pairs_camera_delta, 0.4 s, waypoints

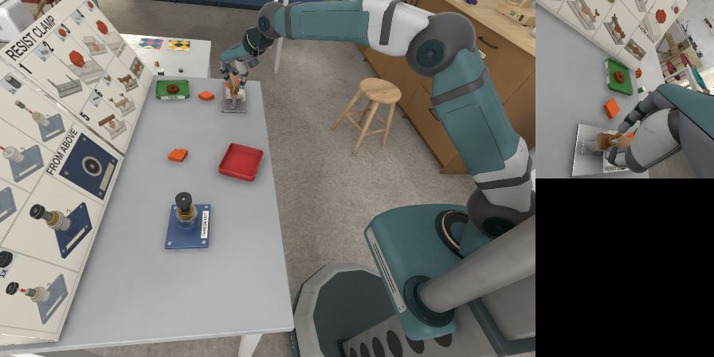R -100 -297 811, -3 53 85, -88 -42 23, 13, tips 16 27 124, 16 67 125, 6 43 74. Base. Camera 539, 11 -65 -75

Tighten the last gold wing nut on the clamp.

position x=-1 y=-2 z=+1 rotation rx=+6.7 ry=-2.8 rz=-7.0 grip=-5 thumb thumb_x=+0 thumb_y=+4 thumb_z=-1 index index_x=+0 index_y=-6 index_z=+0 middle middle_x=+0 middle_y=+1 middle_z=-1 | base forward=+0 left=+0 turn_left=+0.0
